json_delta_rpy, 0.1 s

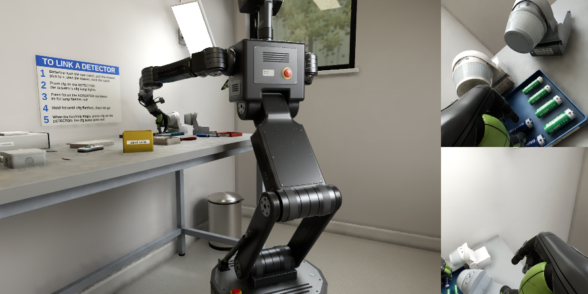R 519 3 1118, 13 70 -71, 98 -18 0, 23, tips 15 20 124, 16 73 125, 6 43 74, -10 40 66, -21 39 60. L 601 351 877, 0 0 -100, -60 80 0, 8, tips 15 -30 124, 15 -63 125, 6 -44 75, -10 -40 66, -21 -39 59. Base. Camera -1169 640 988, 93 -34 -12, -34 -94 -1

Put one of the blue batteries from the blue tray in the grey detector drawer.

{"left": {"position": {"x": -0.1, "y": -0.6, "z": -2.4}}}
